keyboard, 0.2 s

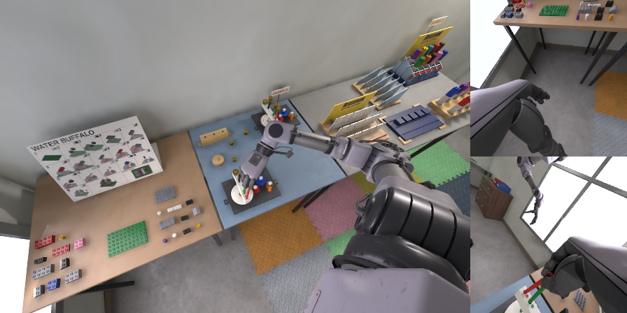R 60 694 274, -15 96 -25, -59 -29 -76, 1, tips 14 38 124, 21 54 125, 5 55 125, -12 41 60, -27 38 54. L -107 804 -346, 54 84 2, 78 -49 -38, 96, tips 15 12 123, 26 -105 124, 5 -106 125, -16 -106 122, -40 -102 103. Base. Head -53 60. Camera 895, 0 87 50, 100 0 0

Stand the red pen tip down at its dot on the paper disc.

R> a5 f7 s11 i6 l3 x1
